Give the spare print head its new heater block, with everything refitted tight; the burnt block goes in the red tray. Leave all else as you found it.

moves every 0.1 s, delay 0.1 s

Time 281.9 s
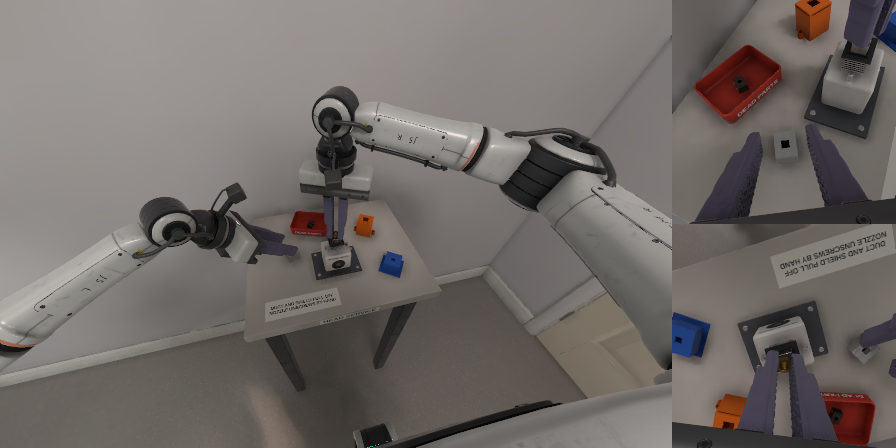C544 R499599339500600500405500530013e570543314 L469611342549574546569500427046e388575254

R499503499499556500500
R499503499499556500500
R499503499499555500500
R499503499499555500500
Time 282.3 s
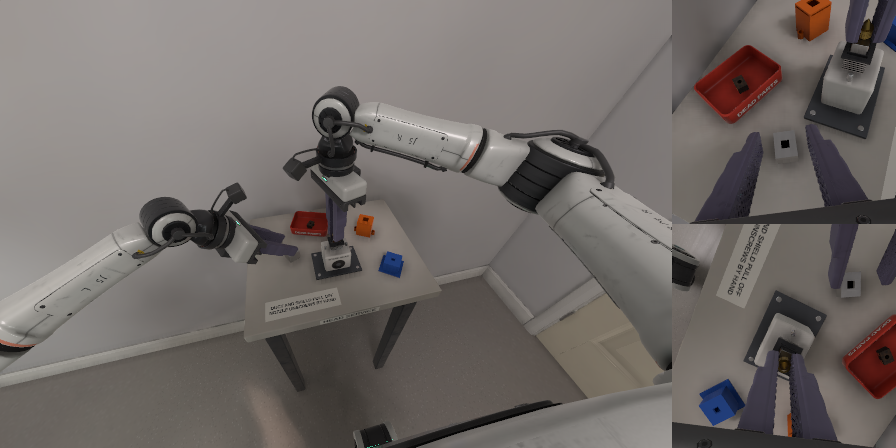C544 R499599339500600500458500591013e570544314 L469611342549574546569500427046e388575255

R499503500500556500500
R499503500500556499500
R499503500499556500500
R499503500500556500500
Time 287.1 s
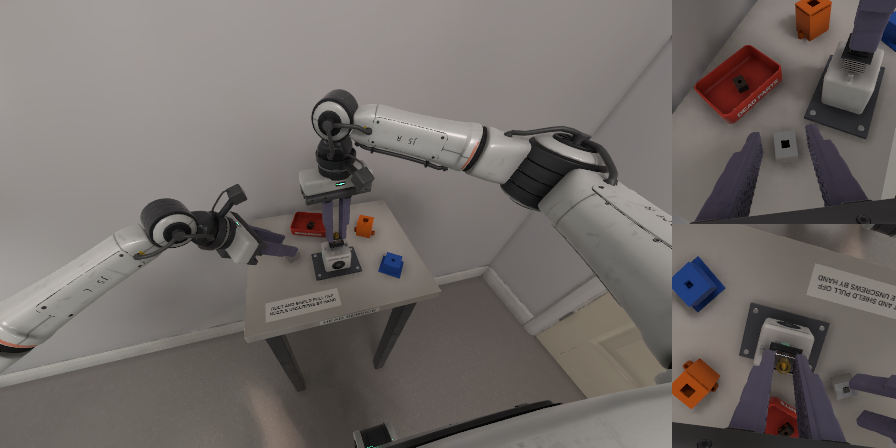C544 R499600339500600499410500456021e570542314 L469612342549574546569500427046e389575254

R500500500500449501489
R500500500500468500500
R500500500500488500500
hold
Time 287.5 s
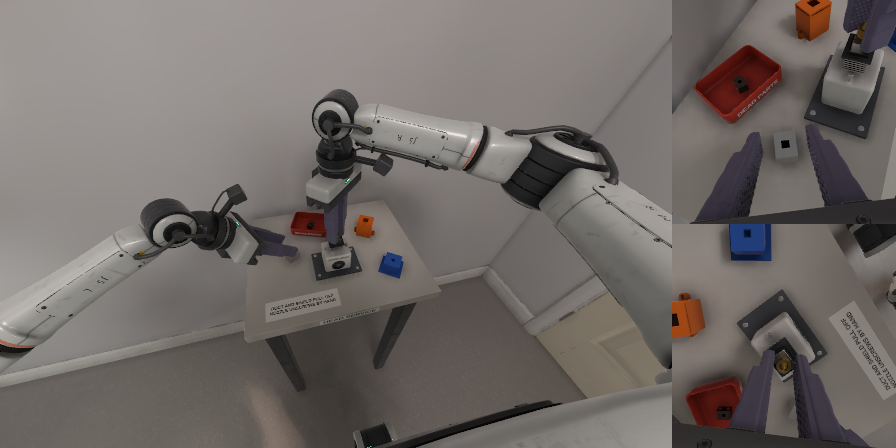C544 R499600339500600499450499413015e570542314 L469612342549574546569500427046e389575254

R500500499500500500500
hold
R500500499500500500496
R500500499500500500504
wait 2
R500500499500523500500
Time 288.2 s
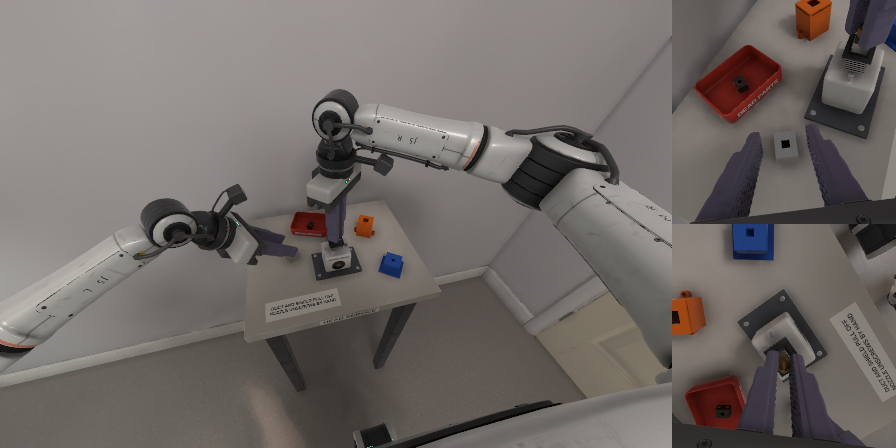C544 R499600339500600500451499413013e570542314 L469612342549574546569500427046e389575254

R500500499500546500500
R500500499500555499500
R500500499499556499500
R500500499499556500500
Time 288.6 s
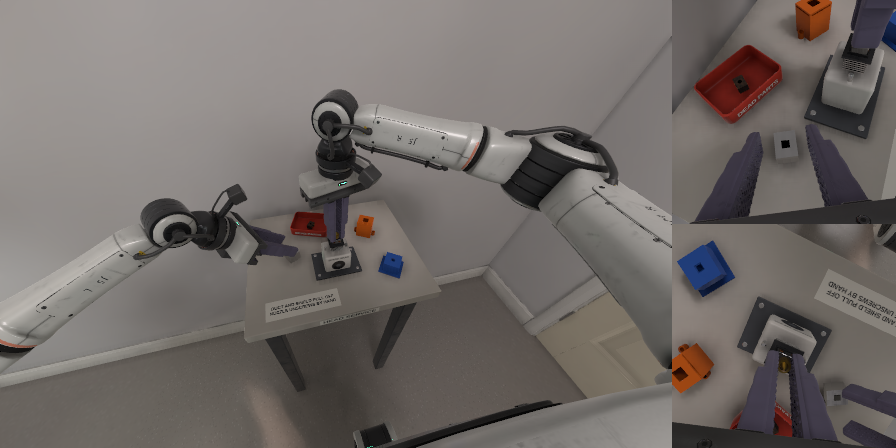C544 R499600339500600500409500459013e570542314 L469612342549574546569500427046e389575254

R500500499500555500500
R500500499500555500500
R499500499500555500500
R499500499499555500500
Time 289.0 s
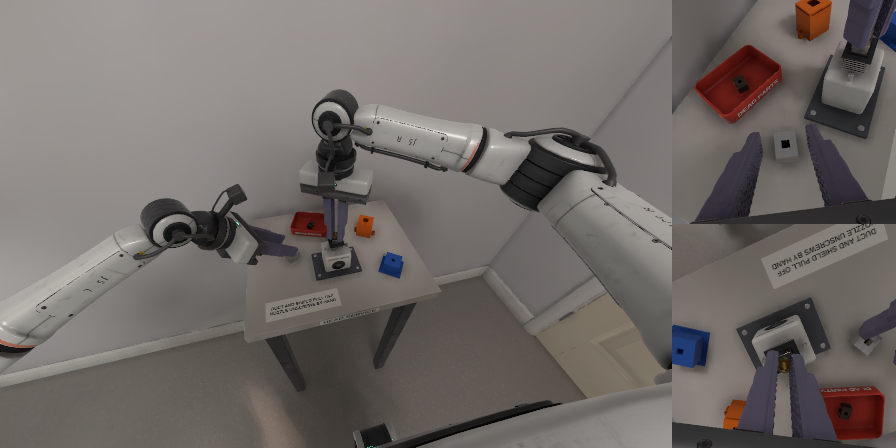C544 R499600339500600500408500540013e570543314 L469612342549574546569500427046e389575254

R499500499499555500500
R499500499500555500500
R499500499500555500500
R499500499500555500500
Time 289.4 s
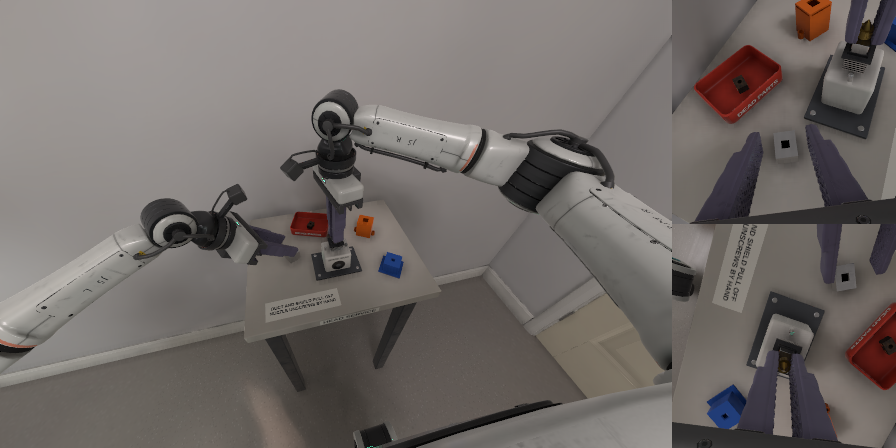C544 R499600339500600500468500595013e570543314 L469612342549574546569500427046e389575254

R499500500500555500500
R499500500500555500500
R499500500500555500500
R499500500500555500500
